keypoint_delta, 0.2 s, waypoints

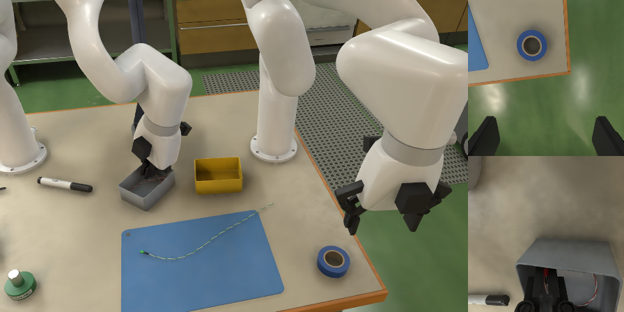R -192 616 676, -31 94 11, 75 31 -59, 5. L 237 471 398, 0 100 0, 100 0 8, 89. Camera 662, 1 65 76, 100 -1 0

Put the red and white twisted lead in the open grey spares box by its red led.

R498511491500499508496498518 L500500500
